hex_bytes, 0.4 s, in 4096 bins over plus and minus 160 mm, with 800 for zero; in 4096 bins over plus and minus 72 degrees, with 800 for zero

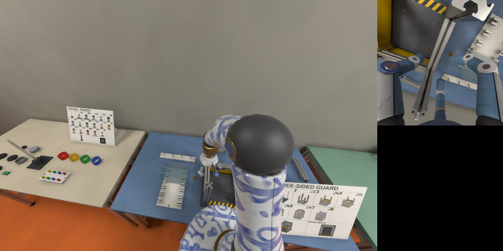R 105 650 354, 4 100 0, -96 3 29, 62, tips 0 -40 147, 33 20 146, -33 20 146. Base. Camera 854, 0 67 74, 100 0 0

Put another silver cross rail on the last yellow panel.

5137C741C7D3816A418BE80080080080B7FF80C800800800800800800
